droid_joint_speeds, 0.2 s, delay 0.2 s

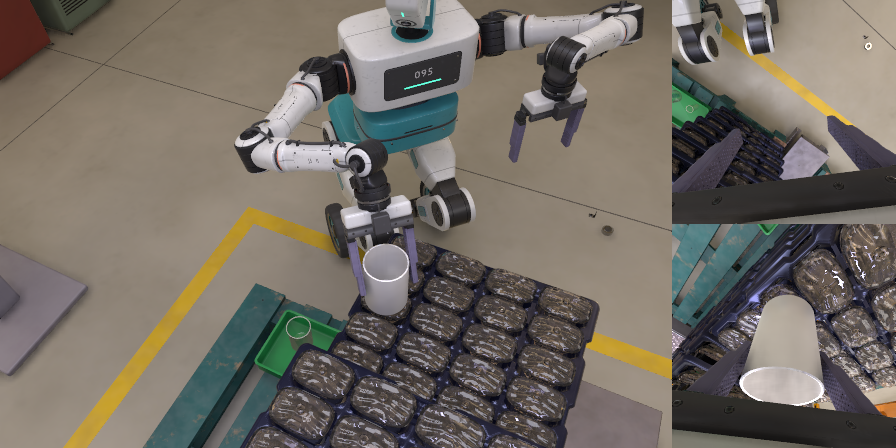R joints 97 45 -74 86 73 -89 43, 628 -281 676, 50 -4 -86, 7 100 0, 96. L joints 114 46 -88 108 -67 103 -115, 397 196 667, 0 0 -100, 0 100 0, 128. Torso joints 75. Camera 1215 -509 1641, -62 14 -78, 31 95 -7

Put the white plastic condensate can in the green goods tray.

[0.07, -0.09, 0.02, -0.14, 0.02, -0.06, -0.06, 0.39, 0.00, 0.01, 0.00, 0.00, 0.00, 0.00, 0.00, 0.00, 0.000]
